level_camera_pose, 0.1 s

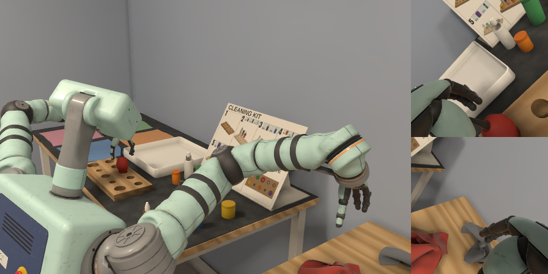R 309 428 767, 0 100 0, 70 0 72, 81, tips 13 -10 103, 18 89 104, 3 90 105. L -318 563 1467, 0 100 0, -79 0 -61, 66, tips 13 0 104, 18 -79 105, 3 -79 105. Base. Camera 1461, 0 32 95, 100 0 0
R577607442500600500570500572081t500500500i500500500m500500500 L420641617500600500421500439066t500500500i500500500m500500500 B500500500

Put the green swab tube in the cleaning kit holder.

L421631617500600500421500439066i500500501
